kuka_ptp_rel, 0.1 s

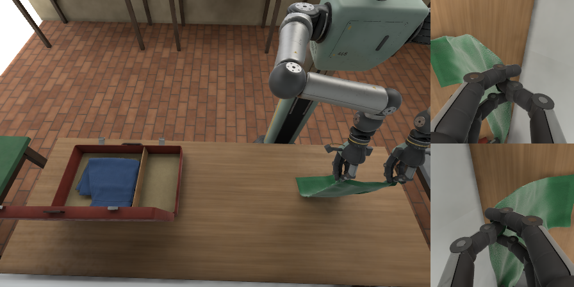R joints 95 21 -97 111 -83 -24 -1, 552 -57 355, 44 -1 -90, -90 0 -44, 0, tips 0 -7 145, 23 -13 138, 0 10 147, -23 -5 143. L joints 108 32 -113 119 -68 -19 -5, 554 133 359, 44 0 -90, 90 1 44, 0, tips 0 2 141, 23 15 138, 0 -15 148, -23 8 141. Torso joints 933. Base. Camera 877 -519 1100, -51 -1 -86, -4 100 1

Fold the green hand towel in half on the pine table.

R: PTP_REL {A1 2.68, A2 -0.14, A3 -1.25, A4 1.36, A5 0.69, A6 0.84, A7 1.52}
L: PTP_REL {A1 1.17, A2 0.40, A3 0.45, A4 1.36, A5 -0.65, A6 -0.57, A7 0.96}
